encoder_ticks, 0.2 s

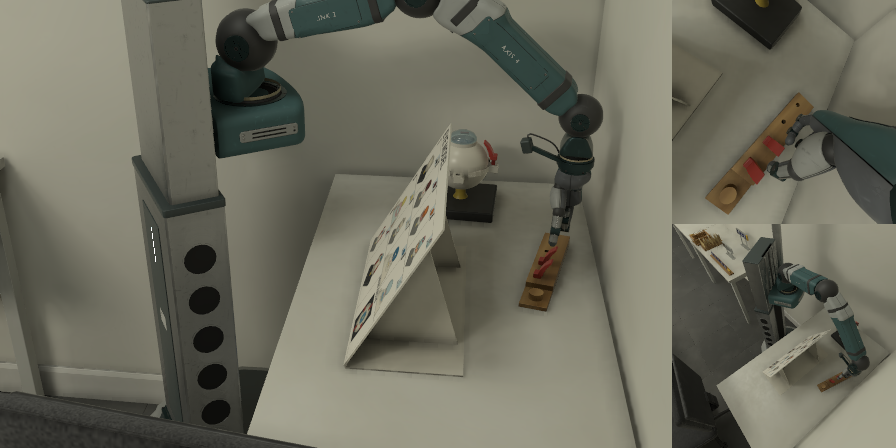R joints 38 65 67 48 -83, 506 -394 79, -43 -42 -80, 57 56 -60, 4, tips 19 36 125, 23 70 99, 5 40 64. Torso joints 679. Base. Camera -426 -1558 887, 34 81 -47, 92 -40 -2
2485,2788,2806,2597,1104,4,19,36,125,23,70,99,5,40,64,679,0,0,2048

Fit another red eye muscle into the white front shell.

2485,2790,2805,2595,1104,4,19,35,125,23,71,99,5,40,64,679,0,0,2048
